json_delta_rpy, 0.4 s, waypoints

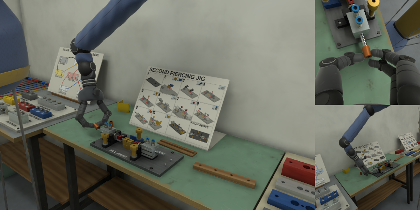R 605 -73 42, -34 -28 -90, -74 67 7, 12, tips 0 -19 159, 15 17 161, -15 13 159. Base. Camera -317 -604 521, 91 25 -34, 27 -96 2

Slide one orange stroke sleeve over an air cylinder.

{"arm": {"position": {"x": -2.3, "y": -1.7, "z": -5.2}, "rotation": {"roll": 0.0, "pitch": 0.1, "yaw": 0.0}, "grip": 0.00, "thumb": {"thumb_x": 0.0, "thumb_y": 2.5, "thumb_z": -1.4}, "index": {"index_x": 0.0, "index_y": -4.4, "index_z": -2.0}, "middle": {"middle_x": 0.0, "middle_y": 0.1, "middle_z": -0.1}}}
